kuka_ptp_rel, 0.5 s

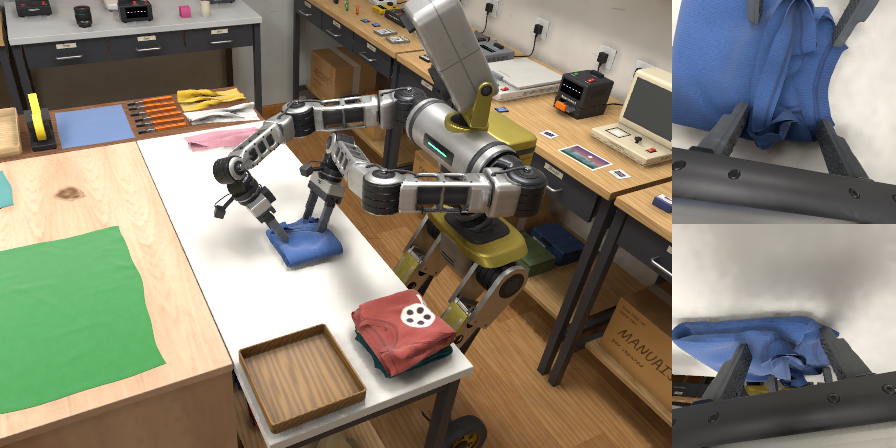R joints 81 27 -86 64 -69 103 -144, 461 -143 886, -49 20 -85, -1 -97 -22, 75. L joints 89 -20 -99 84 -111 96 101, 357 -146 884, 40 16 -90, -2 -98 -18, 76. Torso joints 369. Base. Camera 905 961 1767, -39 -71 -58, -89 45 5

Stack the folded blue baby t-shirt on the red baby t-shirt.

R: PTP_REL {A1 -0.44, A2 0.14, A3 0.39, A4 -0.27, A5 0.49, A6 -0.13, A7 -0.63}
R: GRIP(63.0)
L: PTP_REL {A1 0.05, A2 -0.91, A3 -0.30, A4 -1.42, A5 0.59, A6 0.85, A7 -0.66}
L: GRIP(62.3)
